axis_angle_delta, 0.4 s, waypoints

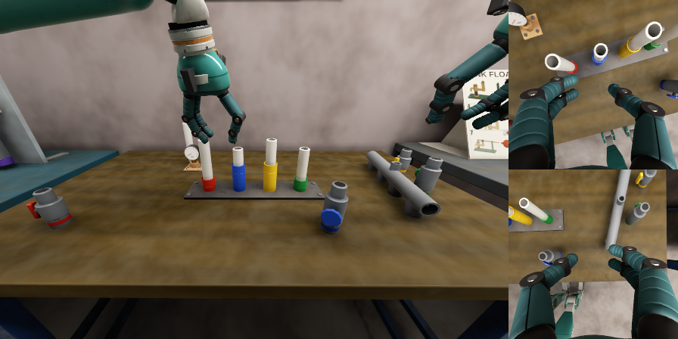R 469 -307 230, 43 1 -90, 1 -100 0, 44, tips 0 -31 145, 12 30 146, -12 30 147. L 557 75 177, 32 -9 -94, -33 -94 -2, 44, tips 0 31 146, 12 -30 146, -12 -30 147. Base. Head 0 25. Camera 199 0 264, 91 0 -42, 0 -100 0

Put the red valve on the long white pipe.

right position: 0.0 0.0 -0.1; rotation: -0.76 0.60 -0.24 0.1; gripper: 4.4; thumb: 0.0 0.0 0.0; index: 0.0 0.0 0.0; middle: 0.0 0.0 0.0
left position: -4.9 13.7 -1.1; rotation: -0.02 0.10 -0.99 6.9; gripper: 4.4; thumb: 0.0 0.0 0.0; index: 0.0 0.0 0.0; middle: 0.0 0.0 0.0
